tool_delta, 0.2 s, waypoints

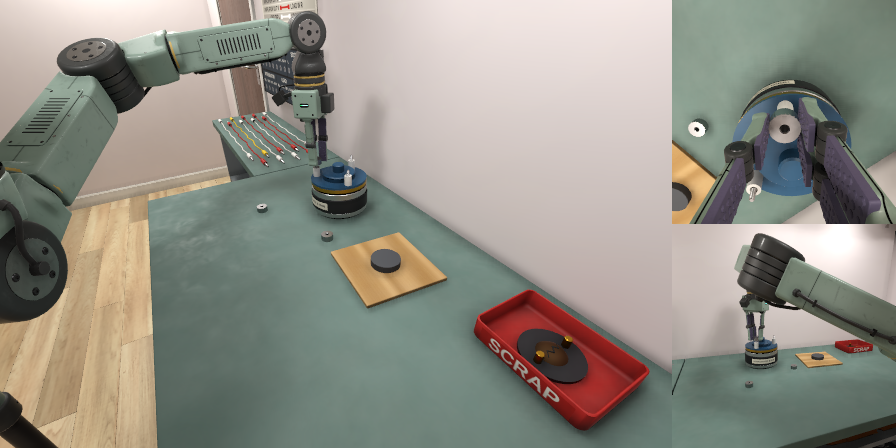R -58 268 716, 0 100 0, 27 0 96, 23. Base. Camera 403, -2 54 84, 100 4 0

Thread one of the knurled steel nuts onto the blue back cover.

R500500505500500500496 B500500500
